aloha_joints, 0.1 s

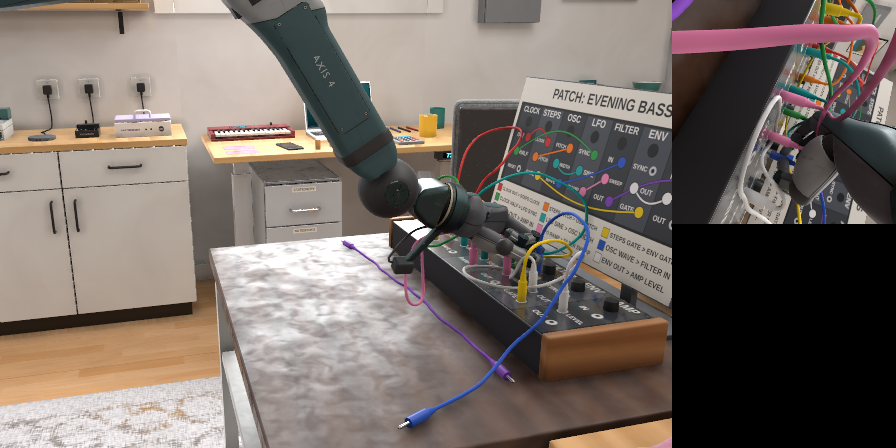R joints 25 68 81 -38 -73, 727 -348 893, 37 -81 -46, 91 41 1, 0, tips 15 37 106, 18 55 109, 7 45 62. Torso joints 705. Camera -10 -821 1188, 61 75 -28, 78 -63 -1
[0.444, 1.195, 1.405, -0.659, -1.268, 0.00, 0.015, 0.037, 0.106, 0.018, 0.055, 0.109, 0.007, 0.045, 0.062, 0.705]

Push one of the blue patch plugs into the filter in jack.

[0.447, 1.189, 1.417, -0.662, -1.275, 0.00, 0.018, 0.041, 0.103, 0.019, 0.052, 0.105, 0.007, 0.043, 0.069, 0.705]
